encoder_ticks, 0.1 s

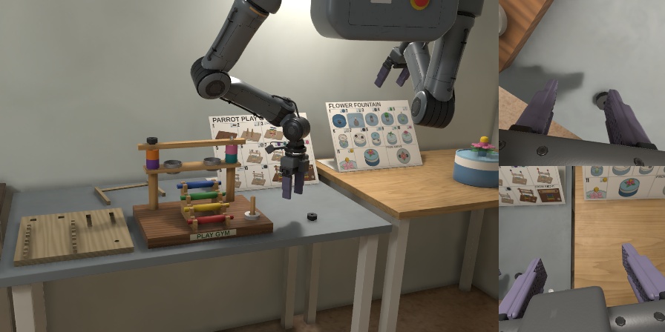R joints -6 -8 6 139 22 -107 -48, 408 -257 435, 47 17 -87, 34 -94 0, 94. L joints 26 30 -79 93 -59 -52 -8, 260 113 97, 0 0 -100, 65 -76 0, 58. Torso joints 739. Base. Camera -1194 557 615, 94 -19 -28, -19 -98 3
1980,1956,2115,3633,2299,832,1499,94,2348,2392,1153,3102,1375,1455,1958,58,739,0,0,2048

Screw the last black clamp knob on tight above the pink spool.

1980,1955,2116,3633,2300,832,1497,94,2324,2310,1159,3008,1428,1433,1999,58,739,0,0,2048
